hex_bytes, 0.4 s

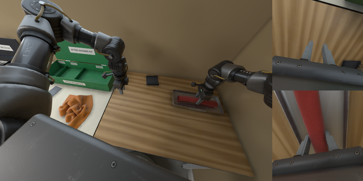R 448 595 397, 0 100 0, 20 0 98, 42. L -91 494 406, 0 100 0, 21 0 98, 27. Base. Camera 1436, 0 77 63, 100 0 0

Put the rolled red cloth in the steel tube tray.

7FE89B8E28088047FEA5C800800800800800800C0F800800800
